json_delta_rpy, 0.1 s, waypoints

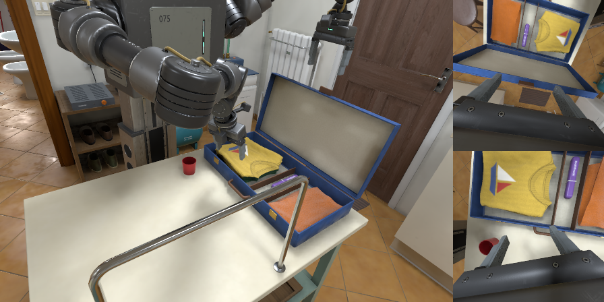R 313 47 153, -4 31 -95, 99 15 1, 84. L 439 325 422, 0 0 -100, -98 21 0, 106. Base. Camera 787 -514 624, -55 63 -54, 72 69 7

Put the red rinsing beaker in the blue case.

{"right": {"position": {"x": -51.4, "y": -25.8, "z": -10.5}, "rotation": {"roll": 0.8, "pitch": 0.5, "yaw": 7.7}}, "left": {"position": {"x": 0.5, "y": 0.3, "z": 0.7}}, "base": {"forward": -0.1, "left": 0.0, "turn_left": 0.0}}
